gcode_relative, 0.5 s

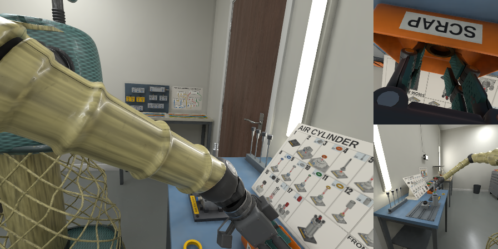R 743 -600 35, 69 -13 -71, 19 98 0, 42. Base. Camera 471 -862 376, 16 96 -22, 99 -15 6

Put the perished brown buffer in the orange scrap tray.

G91 G1 X0.0 Y0.0 Z0.0 A0.0 B0.0 C0.0 S57.4
